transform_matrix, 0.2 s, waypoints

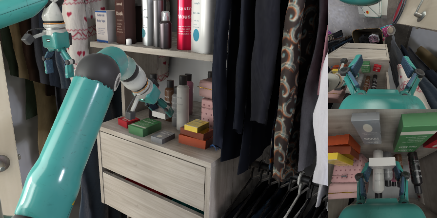R 648 -24 91, 69 0 -72, 0 100 0, 59. L 394 177 231, 0 0 -100, 0 100 0, 96. Camera -201 -736 453, 73 61 -31, 64 -77 -1
right matrix: -0.721 0.002 0.693 0.648 -0.001 1.000 -0.004 -0.024 -0.693 -0.003 -0.721 0.091; gripper: 0.059
left matrix: -1.000 0.001 -0.001 0.394 0.001 1.000 -0.002 0.177 0.001 -0.002 -1.000 0.231; gripper: 0.096

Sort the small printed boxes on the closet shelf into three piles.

right matrix: -0.717 -0.007 0.697 0.644 -0.004 1.000 0.006 0.016 -0.697 0.001 -0.717 0.082; gripper: 0.054
left matrix: -1.000 0.001 0.000 0.394 0.001 1.000 -0.002 0.177 0.000 -0.002 -1.000 0.231
